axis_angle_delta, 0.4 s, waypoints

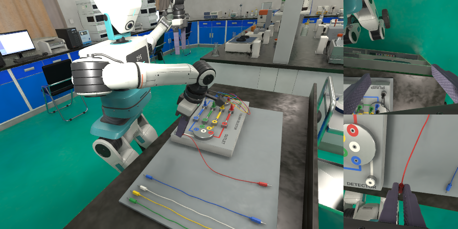R 404 -236 124, -34 6 -94, -18 -98 0, 11. L 261 320 306, 0 0 -100, 0 100 0, 128. Base. Camera 583 -778 558, -31 79 -52, 95 31 -8

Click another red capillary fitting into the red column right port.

right position: 6.8 5.2 6.7; rotation: -0.16 -0.99 0.00 28.2; gripper: 0.0
left position: 0.0 0.0 0.0
base: 0.0 0.0 0.0
